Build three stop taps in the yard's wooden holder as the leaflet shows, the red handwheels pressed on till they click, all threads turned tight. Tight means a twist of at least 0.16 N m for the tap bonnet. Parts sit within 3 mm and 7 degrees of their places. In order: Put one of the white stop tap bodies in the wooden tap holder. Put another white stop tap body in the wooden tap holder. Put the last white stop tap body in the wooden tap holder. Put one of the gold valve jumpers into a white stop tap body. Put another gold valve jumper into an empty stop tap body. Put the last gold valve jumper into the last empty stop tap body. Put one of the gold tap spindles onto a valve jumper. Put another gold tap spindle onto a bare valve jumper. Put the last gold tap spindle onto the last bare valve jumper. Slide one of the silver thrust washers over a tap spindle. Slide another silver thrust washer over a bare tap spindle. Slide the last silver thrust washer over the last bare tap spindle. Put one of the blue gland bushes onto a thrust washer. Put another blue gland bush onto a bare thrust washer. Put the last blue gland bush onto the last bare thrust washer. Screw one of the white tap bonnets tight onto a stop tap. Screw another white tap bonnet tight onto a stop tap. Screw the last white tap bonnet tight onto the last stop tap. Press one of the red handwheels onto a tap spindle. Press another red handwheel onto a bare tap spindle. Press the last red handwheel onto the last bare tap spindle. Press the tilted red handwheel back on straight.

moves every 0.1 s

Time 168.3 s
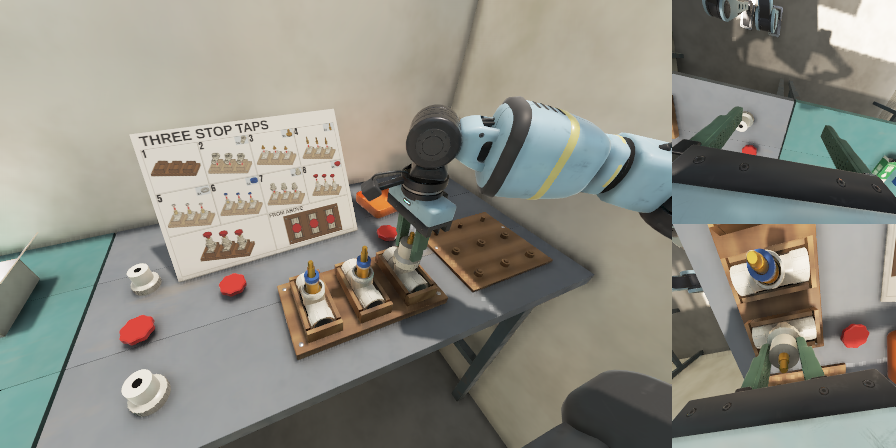C538 R534588340500600499470501595035e604539310 L419566252500600499407500462110e365530200

R500500501501549501500
R500499501501531500500
R500499500501511500500
hold
hold
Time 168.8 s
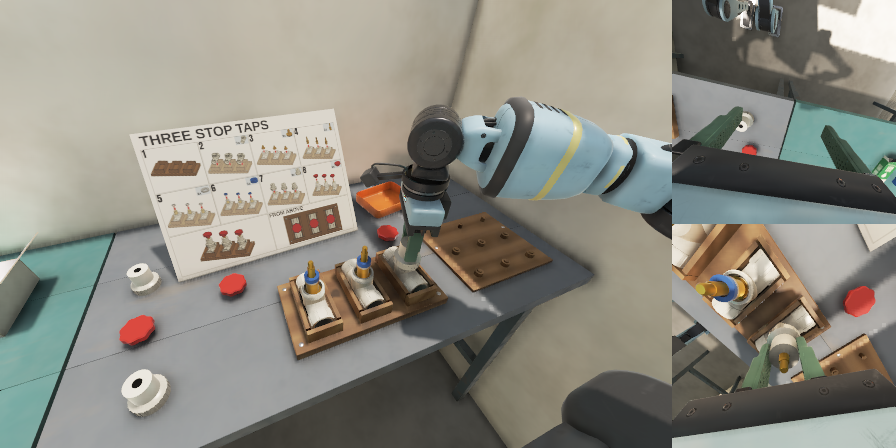C538 R534588340500600499507501600035e604539310 L419566252500600499407500462110e365530200

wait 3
R499499501
hold
hold
R500499500500500501511
hold
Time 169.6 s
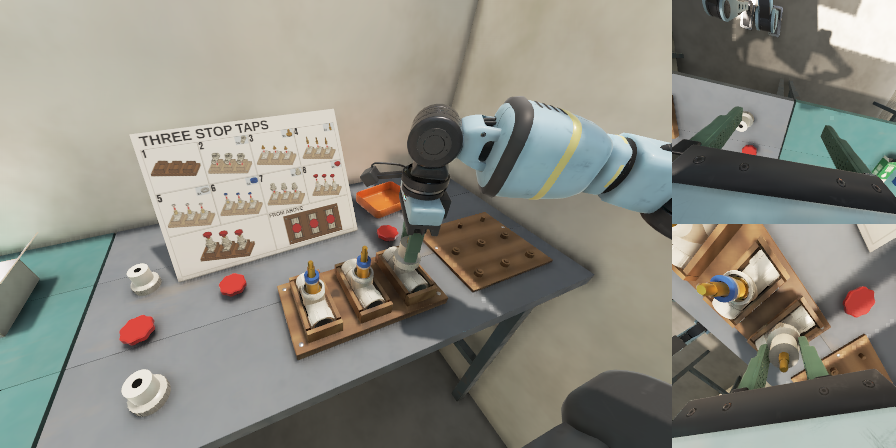C538 R534588340499600499507501600046e604539310 L419566252500600499407500462110e365530200

hold
hold
R500500500500496500500
R500500500500478500500e500498500
R500500500500459500500
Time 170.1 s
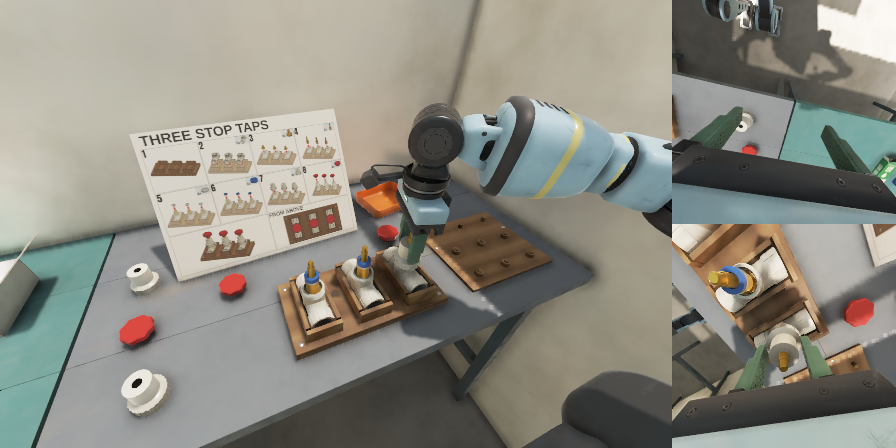C538 R534588340499600499485501599046e604538310 L419565252500600499407500462110e365530200

R500500500501450500500
R500500500501448500500e500500500
R500501500500447500500
R500500500500447500500
R500500500500448500500e498499501
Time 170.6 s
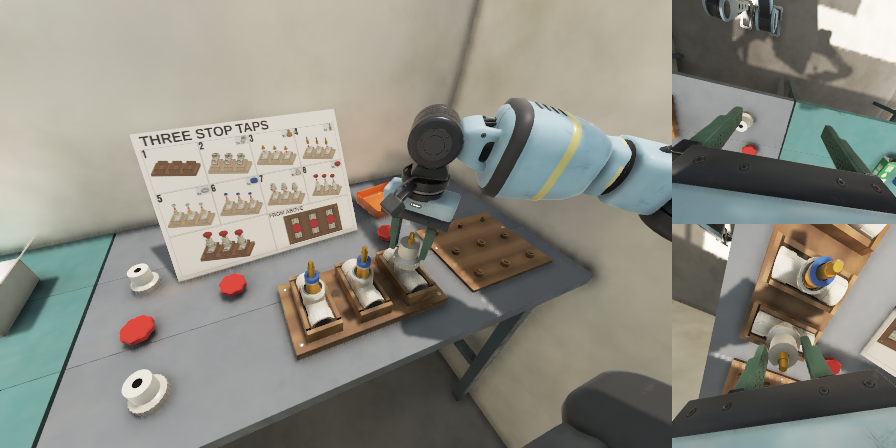C538 R534588340500600499410500543046e604539310 L419566252500600499407500462110e365530200

R500500500500447500500
R500500500500448500500
R500500500500448500500
R500500500500448500500e498500501
R500500500501447500500
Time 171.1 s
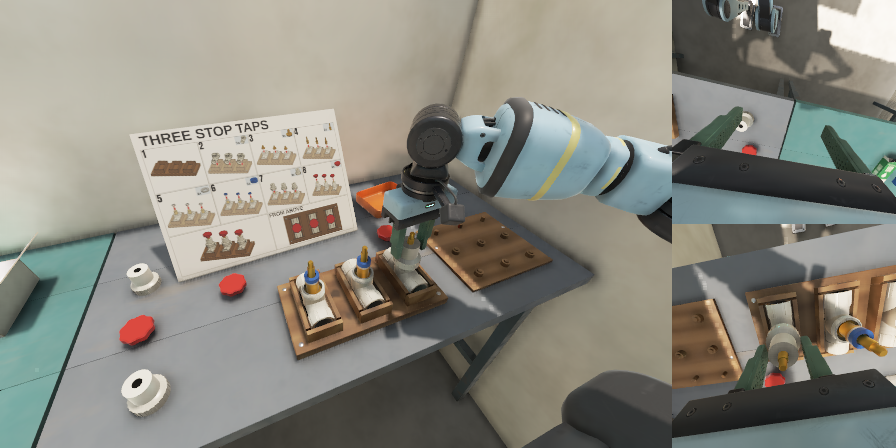C538 R534588340500600499414500449046e604540310 L419566252500600499407500462110e365530200

R500500500501448500500
R500500500500448500500e500499500
R500500500500448500500
R500500500500448500500
R500500500500447500500
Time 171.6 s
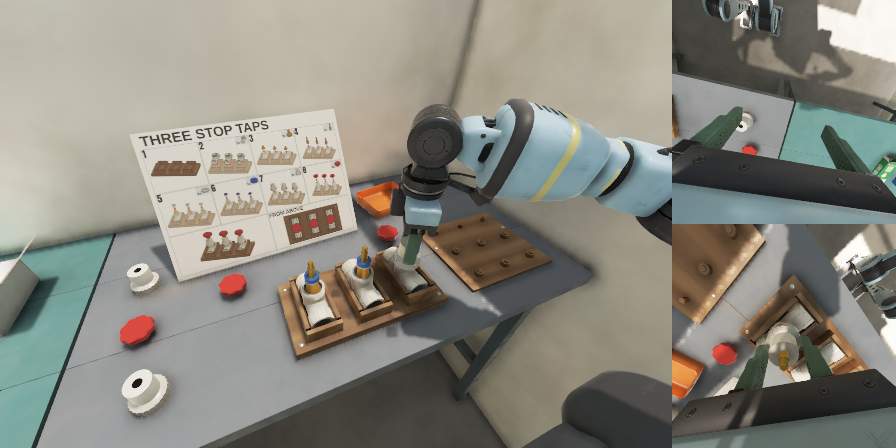C538 R534588340500600499494499400046e604540310 L419566252500600499407500462110e365530200

R500500500500447500500e500499500
R500500500501448500500
R500500500501448500500
R500500500500447500500
R500500500500448500500e500500500
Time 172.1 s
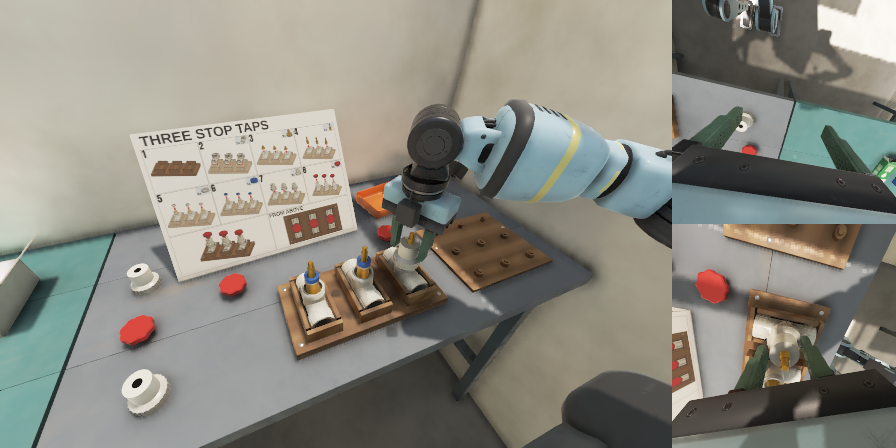C538 R534588340500600500580500440046e604541310 L419566252500600499407500462110e365530200

R500500500500448500500
R500500500500447500500
R500500500500448500500e500500500
R500500500500448500500
R500500500500447500500
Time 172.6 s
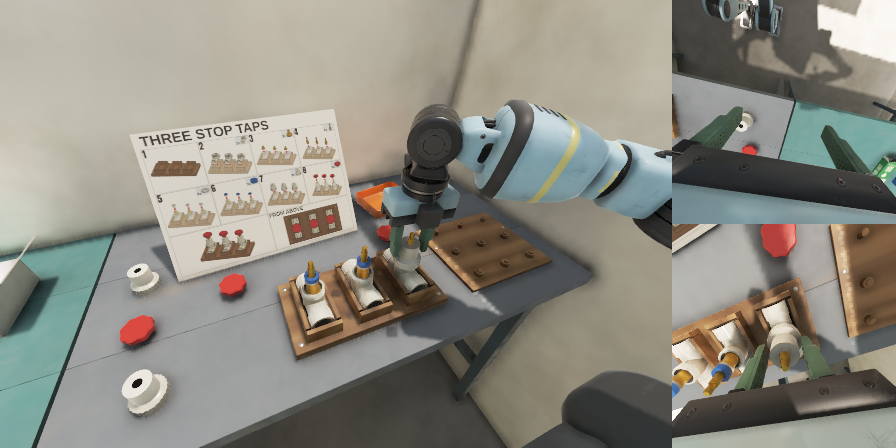C538 R534588340500600499595500533046e604541310 L419566252500600499407500462110e365530200

R500500500500451500500
R500500500500470500500e500498500
R500500500500489501500
hold
R500500500500500500500
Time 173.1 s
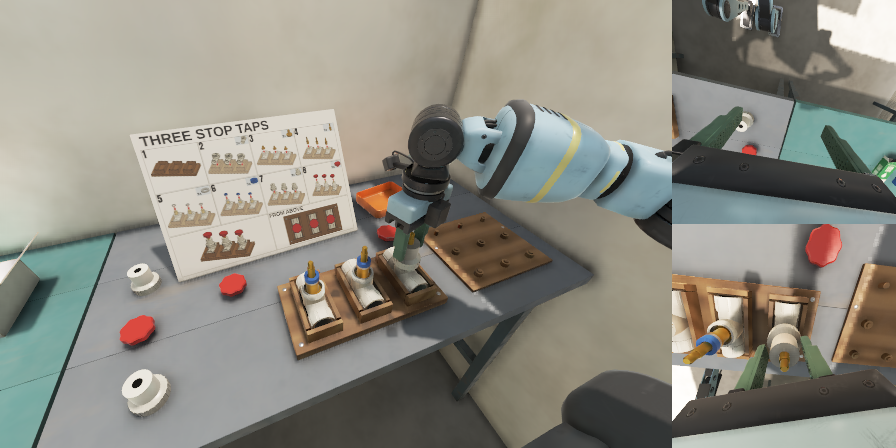C538 R534588340499600499576501565046e604541310 L419566252500600499407500462110e365530200

R499500500500500500460
R499500500500500500460
R500500500500501500460
hold
R500500500500504500500
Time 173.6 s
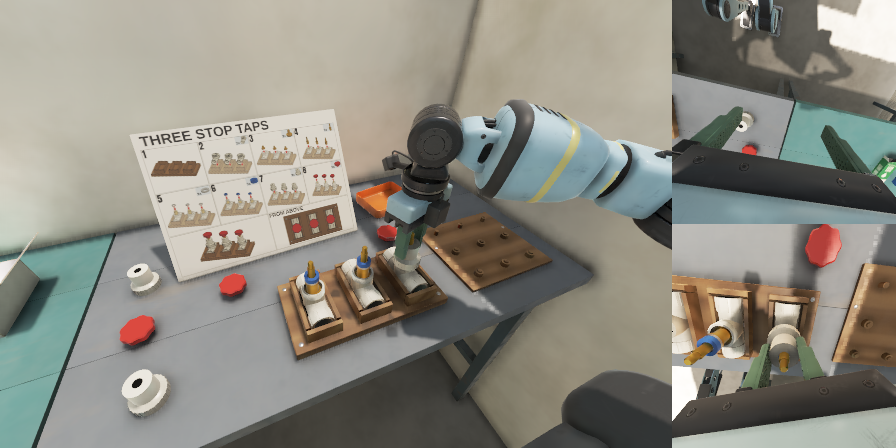C538 R534588340500600499577501564034e604541310 L419566252500600499407500462110e365530200

R500500500500522500500
R500500500500542500500
R500500500500552500500e500498500
R500500500500554500500
R500500500499555500500
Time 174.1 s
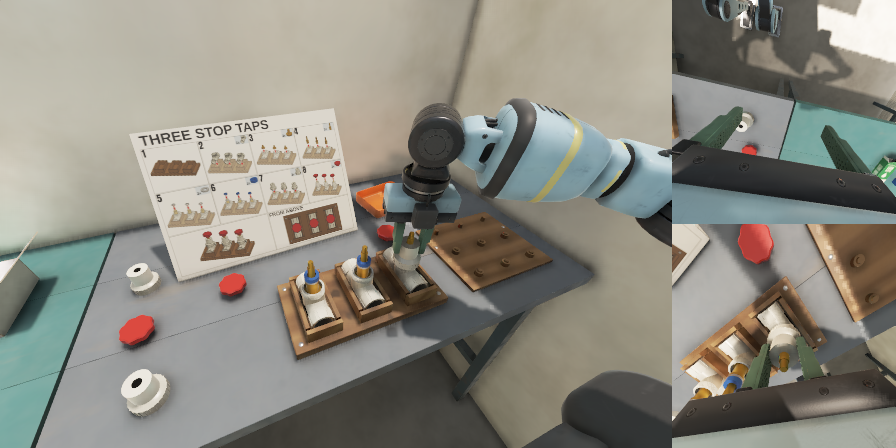C538 R534588340500600501599500488034e604541310 L419565252500600499407500462110e365530200

R500500500499554500500e500499500
R499501499499554500500
R499501499499555500500
R499501499499554500500e498498501
R499501500499553501500
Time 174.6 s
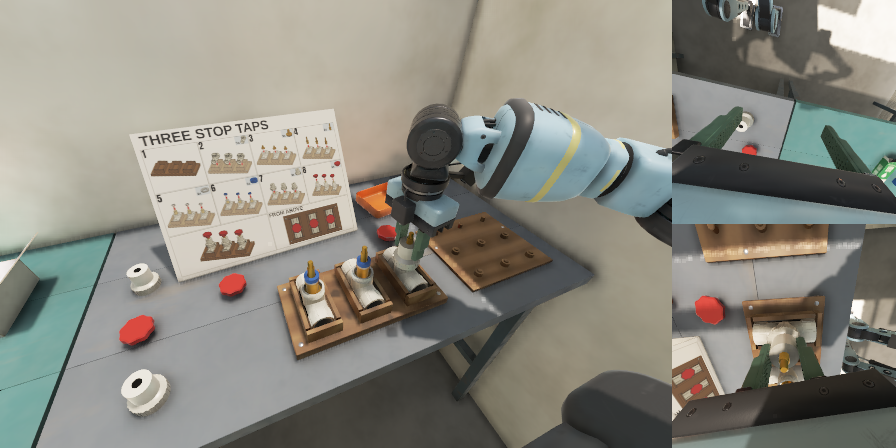C538 R534588340501600501543500410034e604540310 L419566252500600499407500462110e365530200

R499501500499554501500
R499501500499554501500e500499500
R499501500499554501500
R499501500499554501500
R499501500499555501500e500499500
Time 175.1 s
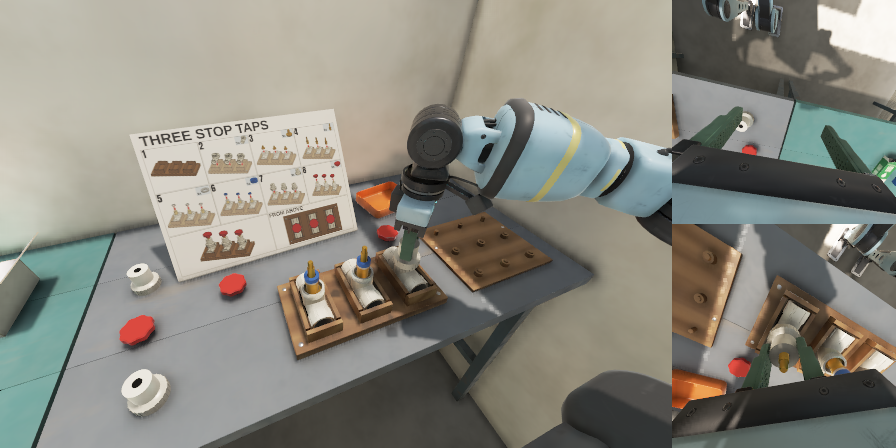C538 R534588340501600500446500416034e604540310 L419566252500600499407500462110e365530200

R498501500499554501500
R498501500499554501500
R498501500500555501500e500499500
R498501500500554501500
R499500501500554501500e502498499
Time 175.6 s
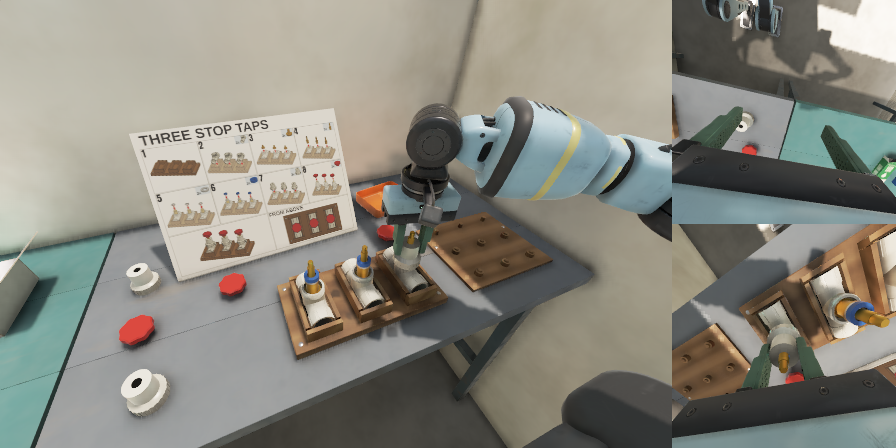C538 R534588340501600500400501501034e603539310 L419565252500600499407500462110e365530200

R499500501500553501500
R499500501500551501500
R499500501500540501500e502499499
R499500501500528501500
R499500501501522501500
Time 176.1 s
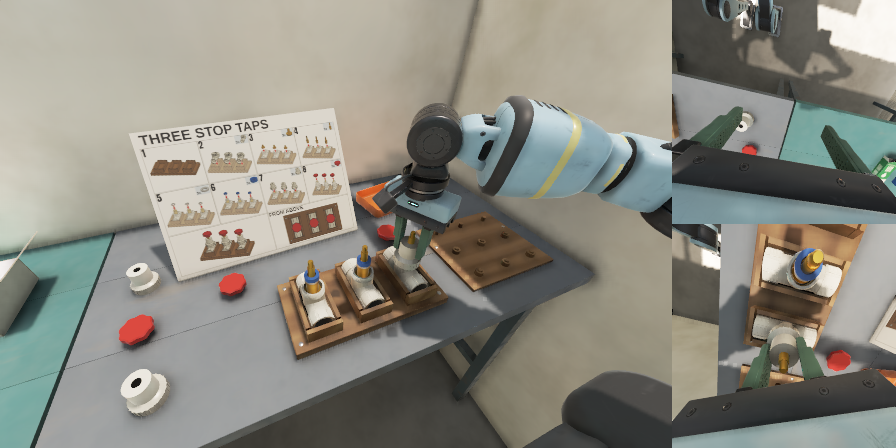C538 R534588340501600499427501568034e604538310 L419565252500600499407500462110e365529200

R499500501501520501500
R499500501500520501500
R499500501501519501500
R499500501501515501500
R499500501501510501500
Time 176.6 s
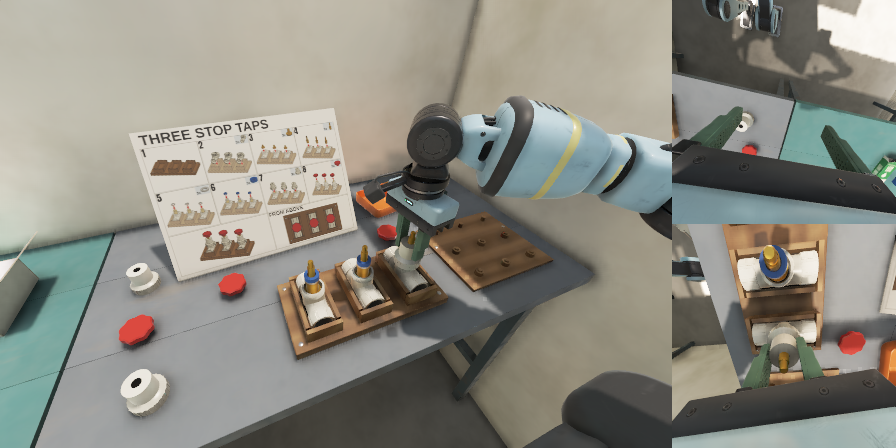C538 R534588340500600499452501588034e604539310 L419565252500600499407500462110e365529200

R499500501501507501500e501495499
R500500500500498500500e500501500
Re501504500
hold
hold
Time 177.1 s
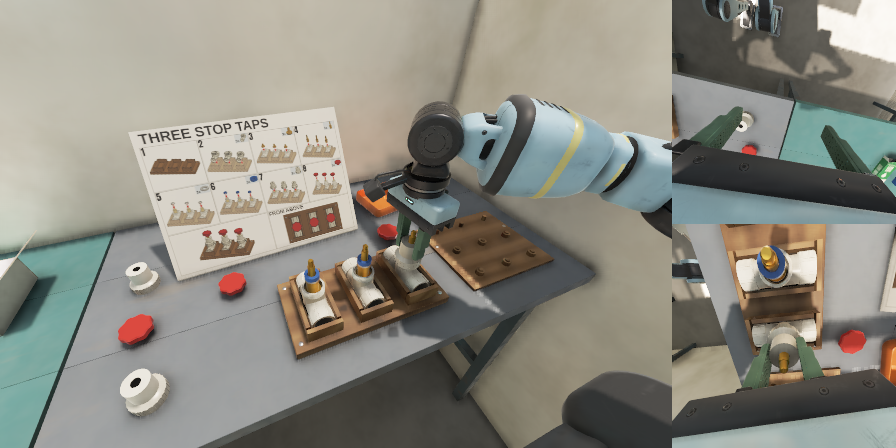C538 R534587340500600499452501588034e604538310 L419564252500600499407500462110e366529200

hold
R500500500500499500514
hold
hold
hold
R500495500
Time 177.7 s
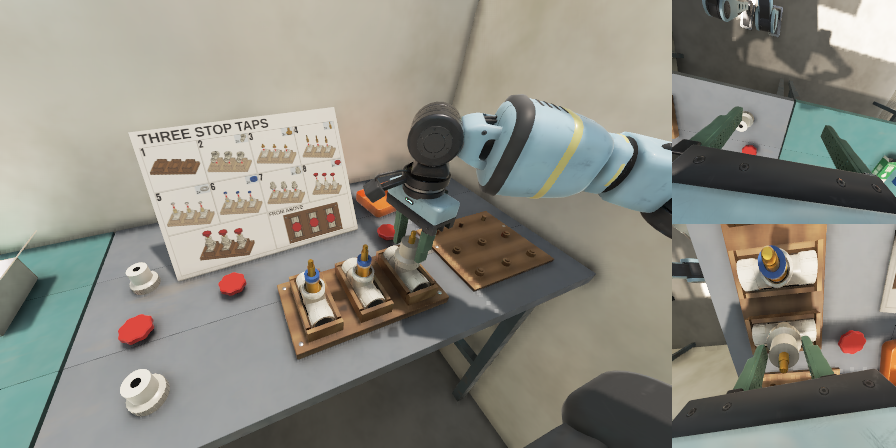C538 R534587340500600499452501587048e604538310 L420565252500600499407500462110e366529200

R500483500
R500471500
R499463500
R494463500500499500500
R482470501500496500500e481483507
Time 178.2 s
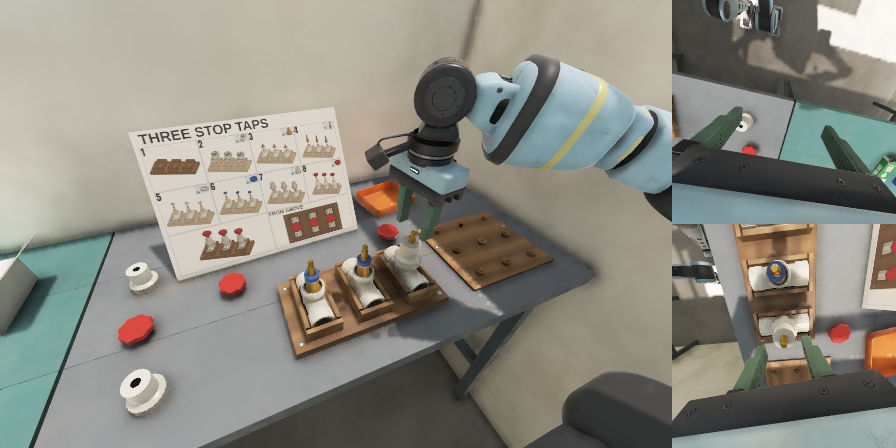C538 R533572340500600499451501587048e602533311 L419565252500600499407500462110e365529200

R469481502500492500505
R458497502500490500500
R452511502500489500500
R451515502500488500500
R452515502501489500500
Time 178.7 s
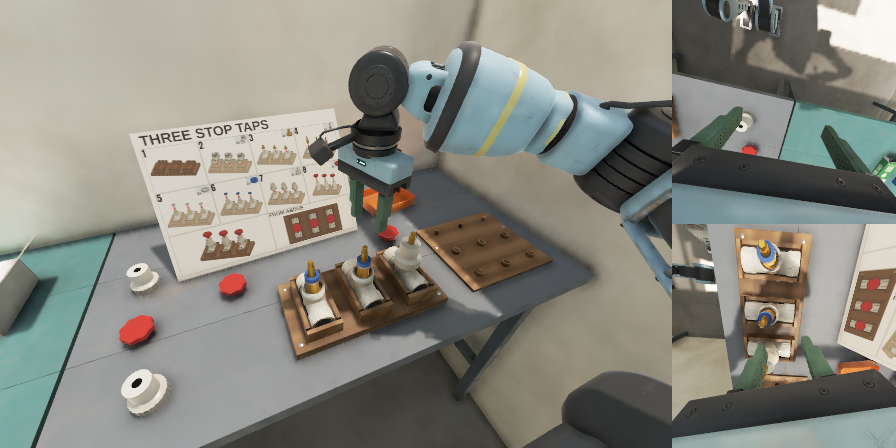C538 R512572341501600499436502577048e582532317 L419565252500600499407500462110e365530200

R451515501501489500500e457503507
R451515501501488500500e456502505
R451514502500488501500e455502502
R456513502500490501500
R465511502501492501500
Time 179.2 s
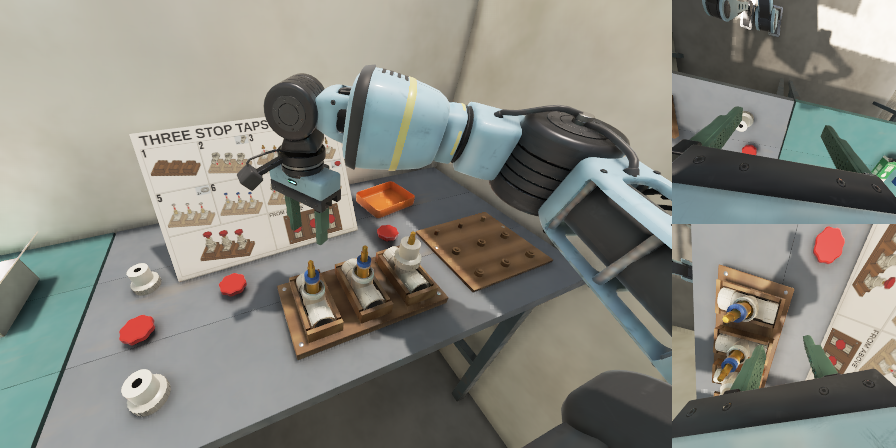C538 R486579342500600499421501562053e558533320 L419565252500600499407500462110e366529200

R476508501501494500500
R489503501
hold
R501500500
hold
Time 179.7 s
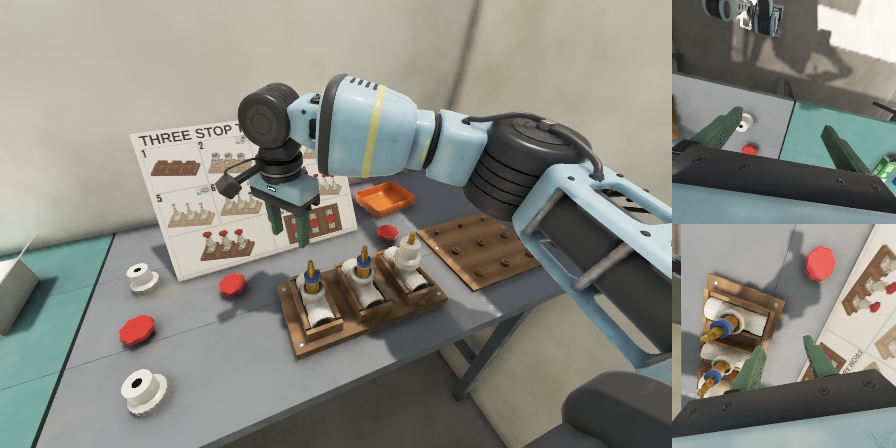C538 R480582342501600500418501557053e551534319 L419565252500600499407500462110e365530200

B500501500
B501504500
B503509500
B505515500
B506521500
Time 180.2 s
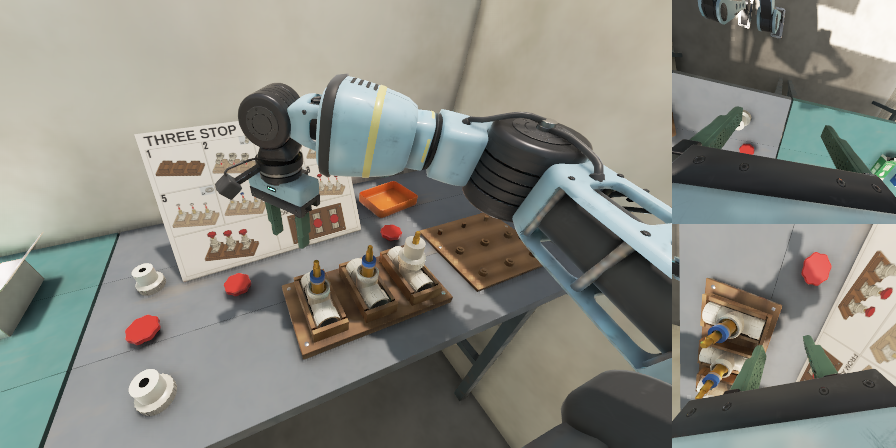C538 R479582342500600500418500557053e551535319 L419565252500600499407500462110e365530200

B507525500
B508529501
B509532501
B510534500
B511535500
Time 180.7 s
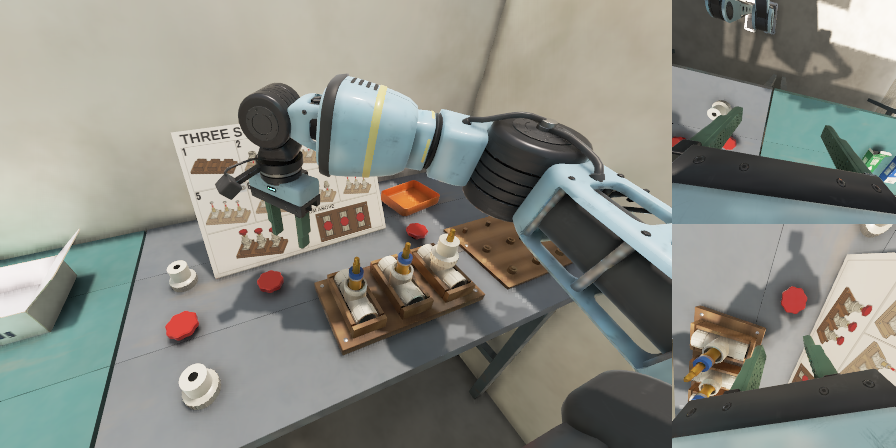C538 R480582342500600500418500557053e552535319 L419565252500600499407500462110e365530200

B511536500
B510536501
B510535501
B509533501
B509529500
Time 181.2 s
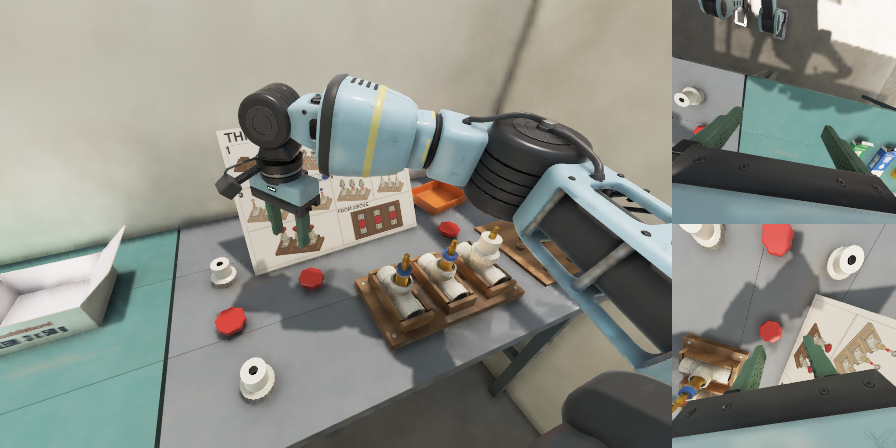C538 R480582342501600500418501557053e552534319 L420565252500600499407500462110e366530200

B508526500
B506522500
B505517500
B503512500
B502506500
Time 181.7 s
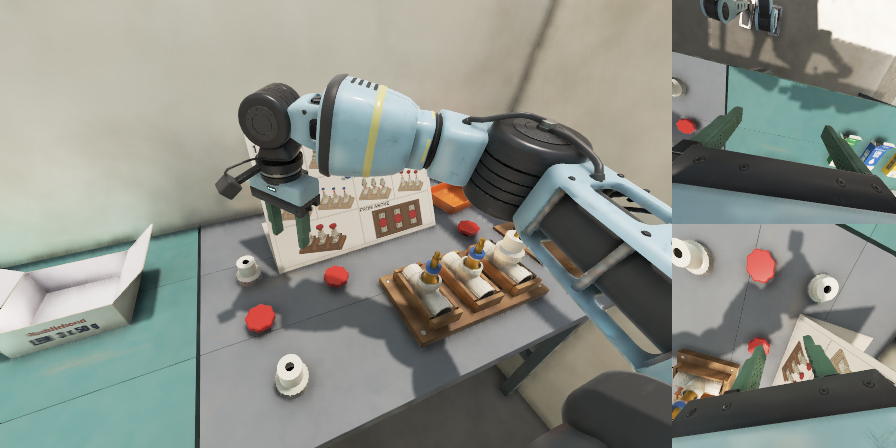C538 R480582343501600500418501558053e551534319 L420566252500600499407500462110e365530200

hold
hold
hold
hold
hold
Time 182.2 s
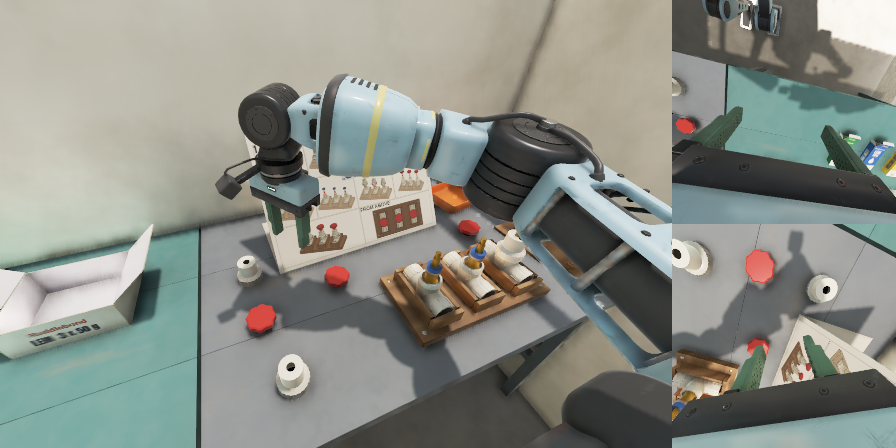C538 R480582342501600500418500557053e551534319 L419565252500600499407500462110e365530200

R486507500500497500500
R470515500500493500500
R458521500500490500500
R454522501500490500500
R460519500501491501500
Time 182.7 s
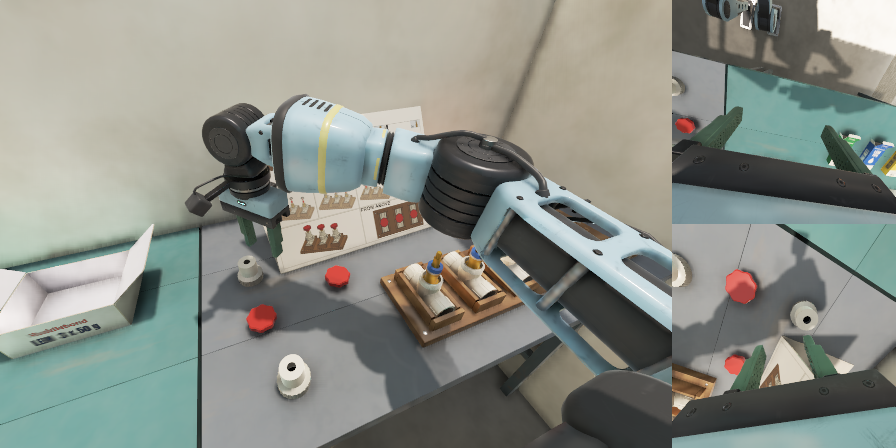C538 R464589343501600499412501547053e534539315 L419565252500600499407500462110e366530200

R469515500501493501500
R484508501
R495503500
hold
R500500500
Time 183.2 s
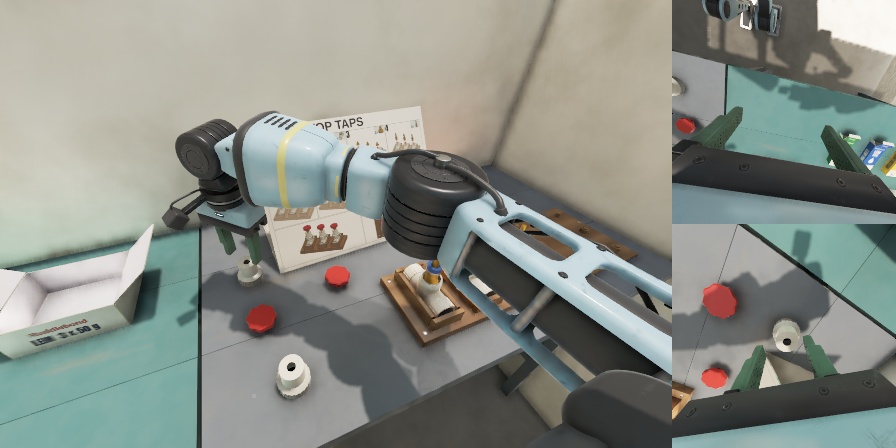C538 R455594343500600500409500541053e525541311 L419565252500600499407500462110e365530200

R499501501
R499509503500499500500
R499517505
R499521504
R499521501e498508499
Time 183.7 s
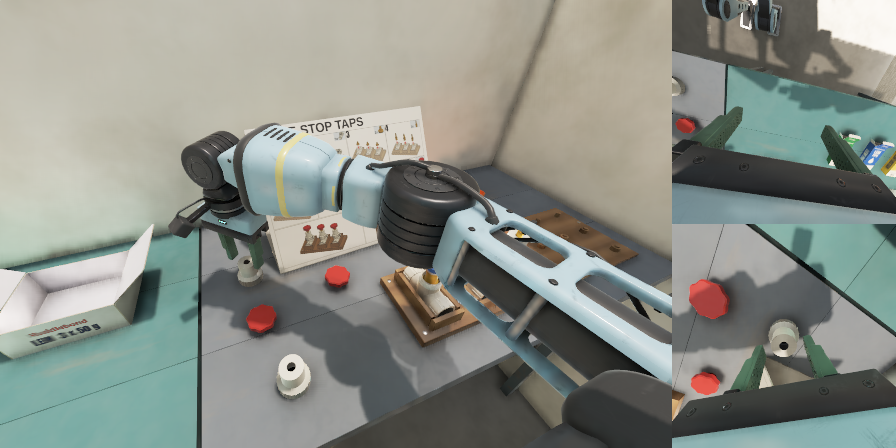C538 R455600344500600500409500541053e524545310 L419565252500600499407500462110e365530200

R500516500
R500511500
hold
R500502500
hold
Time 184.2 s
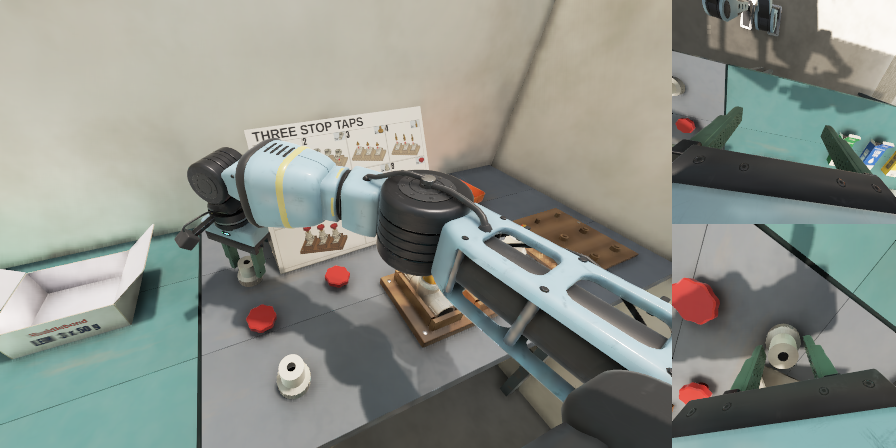C538 R455605344500600500409500541053e524547310 L419565252500600499407500462110e365530200

R500500500500500500460
R500500500500500500460
R500500500500500500460
R500500500500500500464
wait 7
R501501499
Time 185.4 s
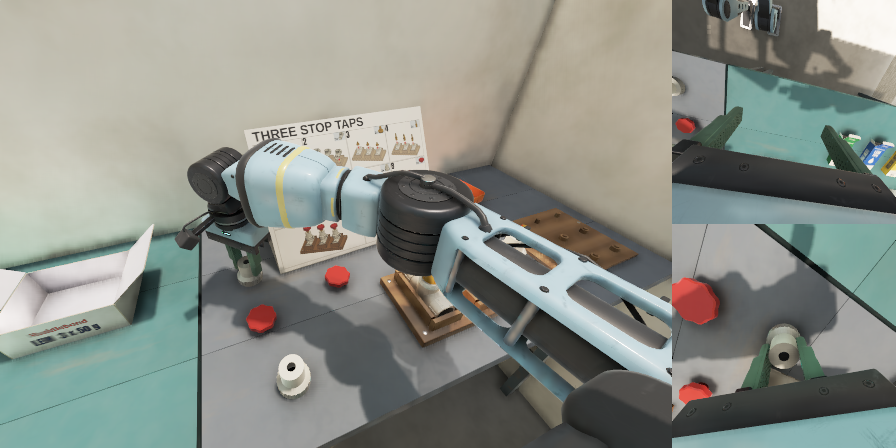C538 R455605344500600500409500541034e524547310 L419565252500600499407500462110e365530200

hold
R500501500
hold
R500498500
R500486500
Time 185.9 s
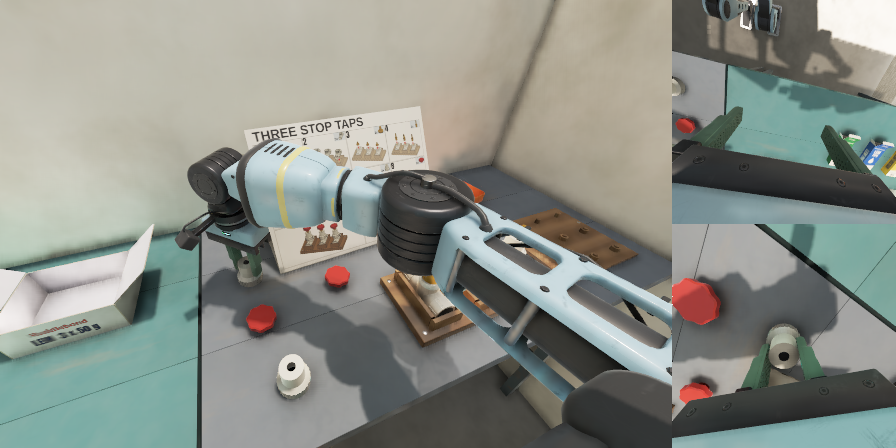C538 R455605344500600500409500541034e524547310 L419565252500600499407500462110e365530200

R500472501
R500461500
R501457500
R503456500e501473498
R507457500500498499500e502474499
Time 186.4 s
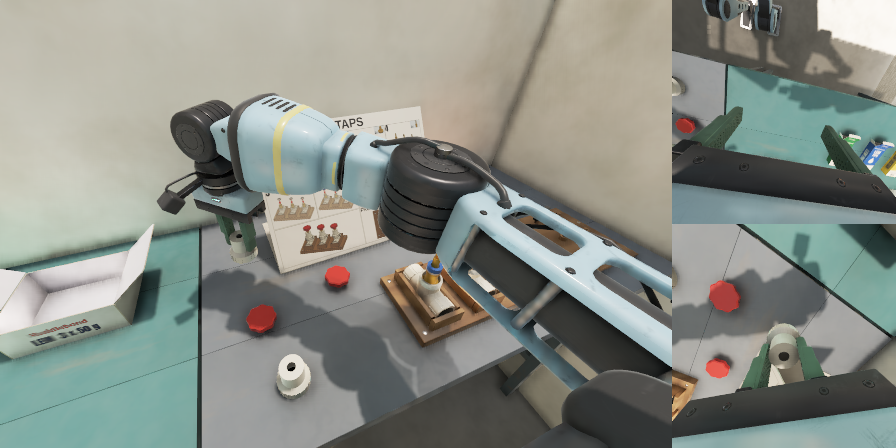C538 R456585344500600500409500541034e524536310 L419566252500600499407500462110e365530200

R516460500500495499500
R527465499500492500500
R540473499500489500500
R550485499499486500500
R555492499499484500500e558498515
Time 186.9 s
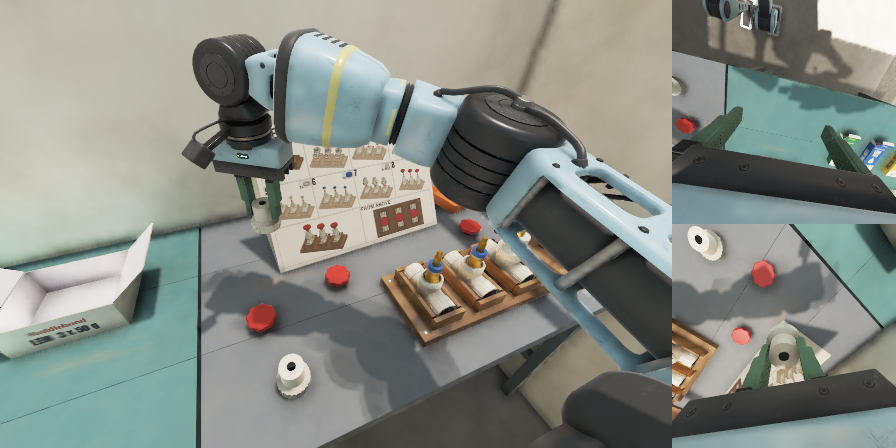C538 R472568344500600501403499524034e542528316 L419565252500600499407500462110e366529200

R555496499499484500500e557499510
R555498499499484499500
R556499499499484499500
R555498499499484500500
R555498499499484500500
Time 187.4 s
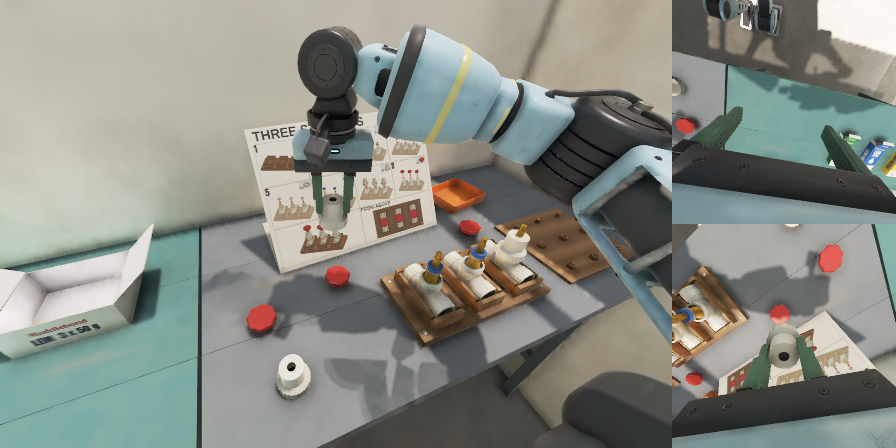C538 R502566343499600500400499495034e572530319 L419565252500600499407500462110e365530200

R556498499500484499500e550502491
R556497499500484499500e548501488
R555497498499484499500e547504485
R555498499499484500500e545507483
R555497499500484500500e544507480
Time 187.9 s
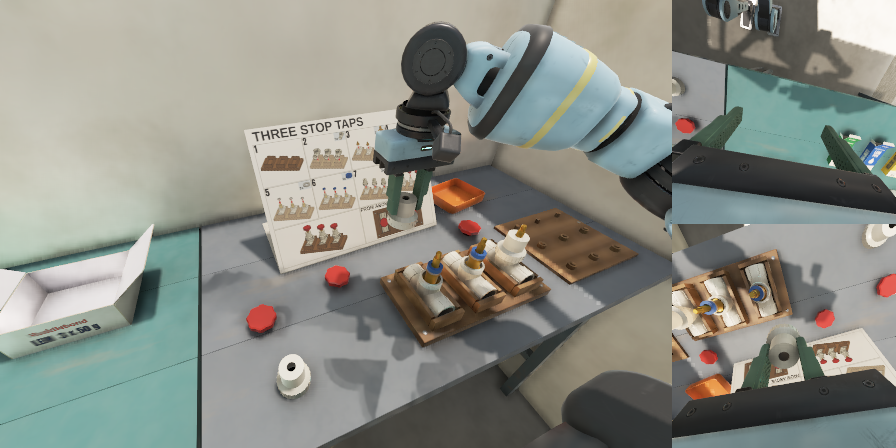C538 R532565342499600500406499465034e599532312 L419566252500600499407500462110e365530200

R555497499500484499500e539505479
R555497499500484499500e537505477
R551499499499485499500e535507476
R538507499500489500500e525506481
R522516500500494500500
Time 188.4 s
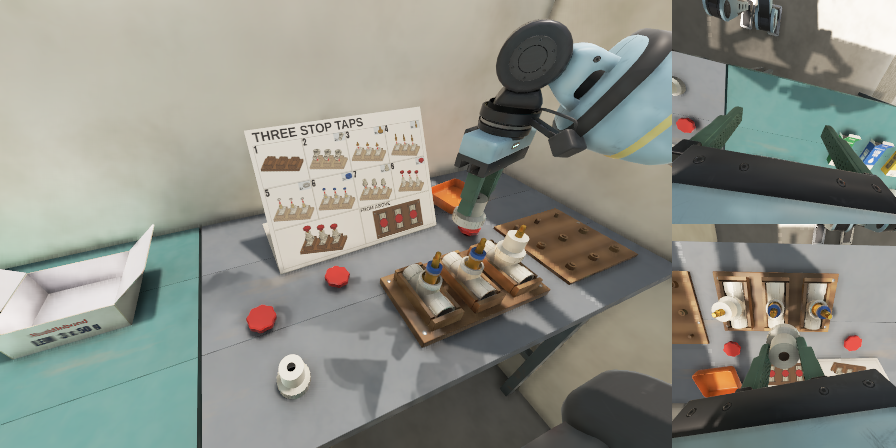C538 R559566341499600500419499441034e618536300 L419566252500600499407500462110e365530200

R509513500
hold
R500500500
hold
R501500499
R505500492
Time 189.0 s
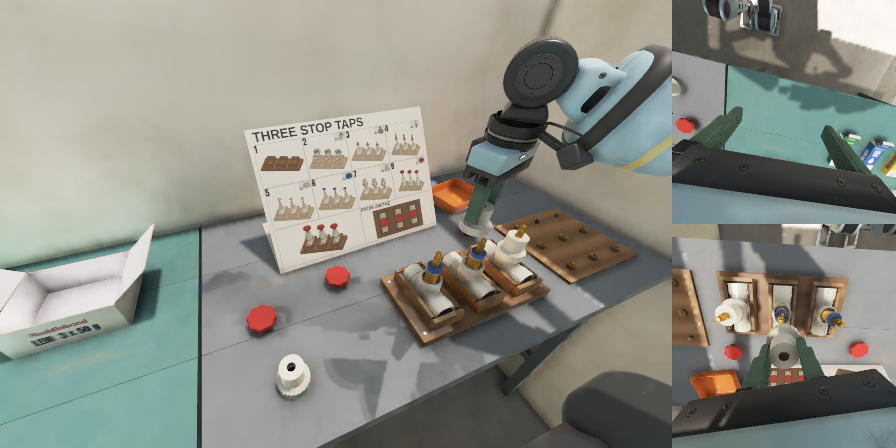C538 R561569341500600500420500440034e620537298 L419566252500600499407500462110e365530200

R510501485500500499500
R509509486
R505519492
R502527497
R501529499
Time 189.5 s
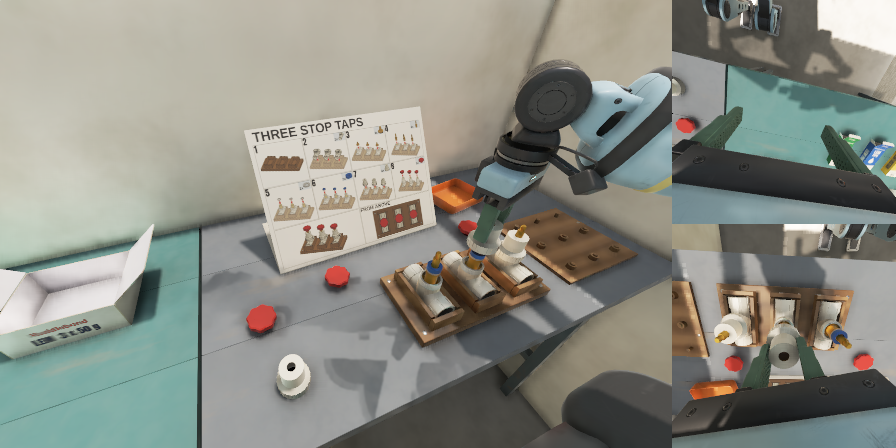C538 R565576336501600500420500440034e625540294 L419566252500600499407500462110e365530200

R500525500
R500518500
R500512500
R500509500
R500507501
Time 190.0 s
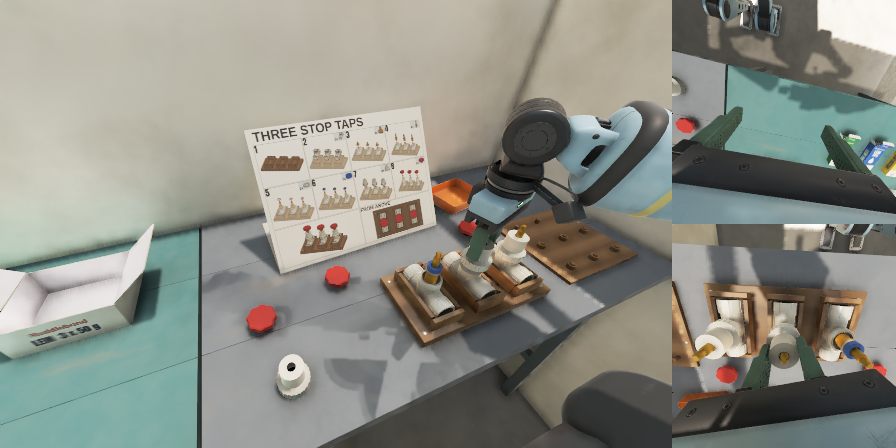C538 R565585336501600500420500440034e626543293 L419566252500600499407500462110e365530200

R500507501
hold
hold
hold
R500500500500523500500
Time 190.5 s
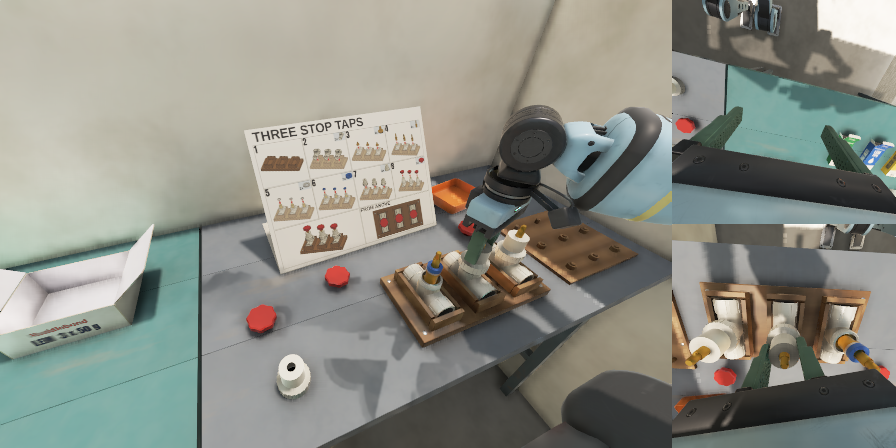C538 R565587336500600500420500440034e626543292 L419566252500600499407500462110e365530200

R500500500500546500500
R500500500500555500500e501497500
R500500500500556500500
R500500500500556500500
R500500500499556500500
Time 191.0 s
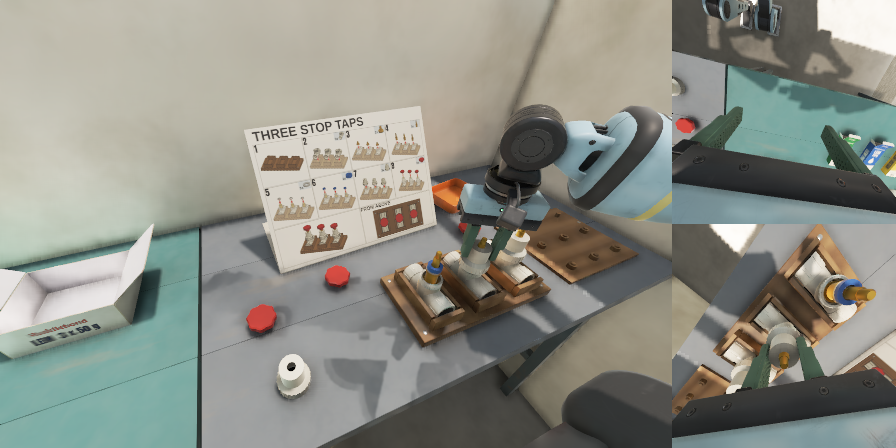C538 R565587336500600500405500530034e626542292 L419565252500600499407500462110e365530200

R500500500499556500500
R500500500500555500500e502497499
R500500499500556500500
R500500500500556500500
R500500500499556500500
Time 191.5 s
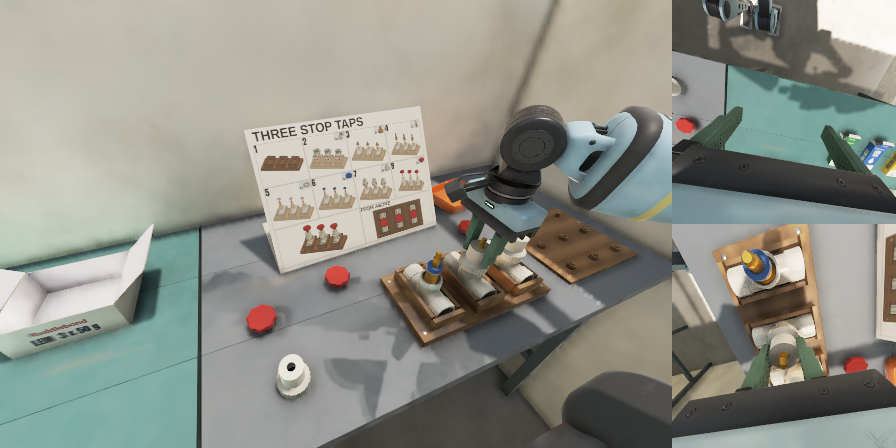C538 R565587336500600500478500597034e626542292 L419565252500600499407500462110e365530200

R500500500499552500500
R500500500500533500500
R499500500500512500500
hold
hold
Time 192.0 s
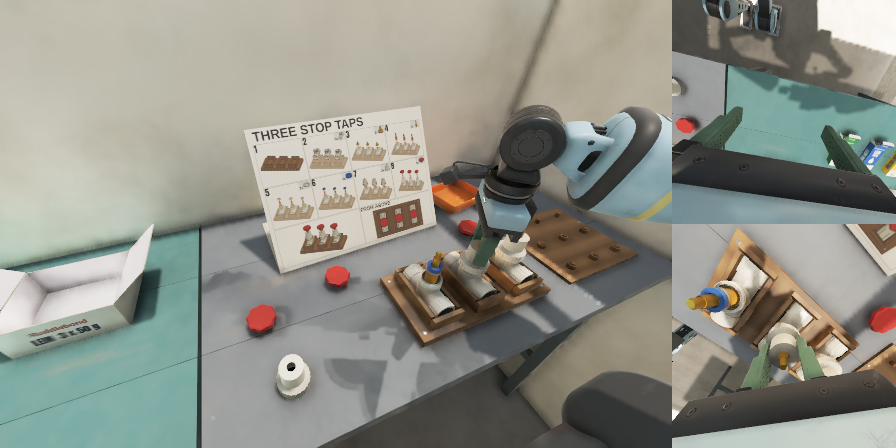C538 R565587336500600500527500596034e626543293 L419565252500600499407500462110e365530200

R500500500500500501511
hold
hold
hold
R500500500500497500500
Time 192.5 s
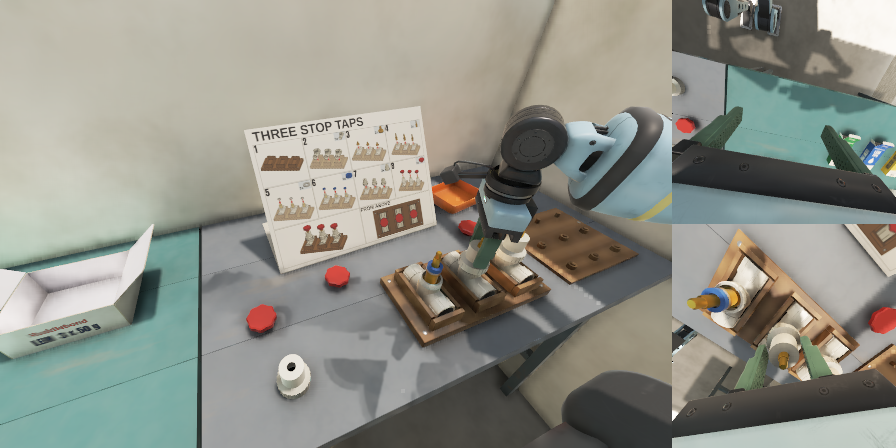C538 R565587336499600500527501596045e626543292 L419565252500600499407500462110e365530200

R500500500500478500500
R500500500500458500500e501497500
R500500500500449500500
R500500500500447500500
R500501500500446499500
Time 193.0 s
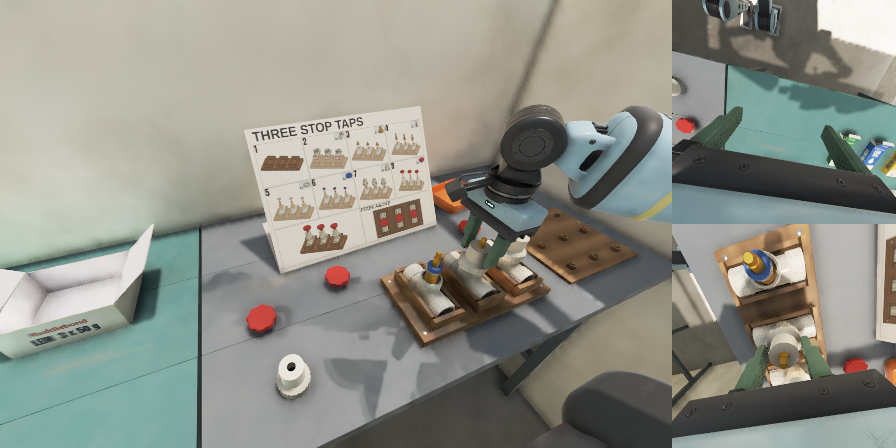C538 R565587336500600499457501591045e626542292 L419565252500600499407500462110e365530200

R500500500501446500500
R500500500500447500500
R500500500500447500500e501497500
R500500500500447500500
R500499500500447500500
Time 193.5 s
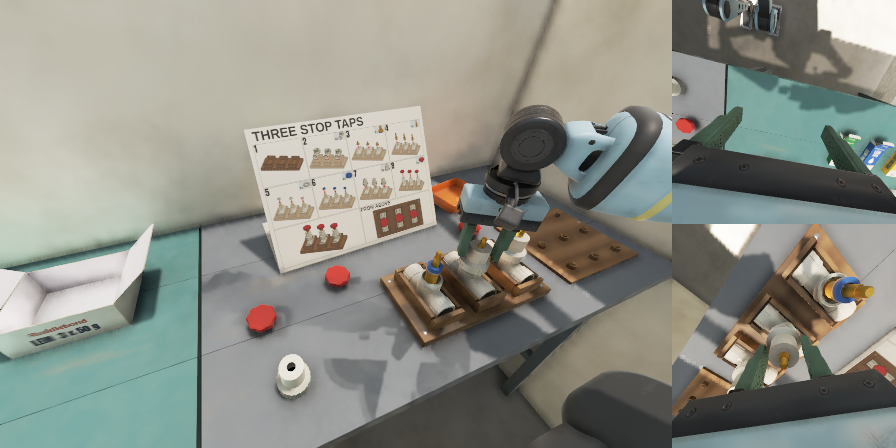C538 R565587336500600500401500513045e626542292 L419565252500600499407500462110e365530200

R500500500500446500500
R500500500500446500500
R500500500500446500500
R500500500500446500500
R500500500500447500500e501496500
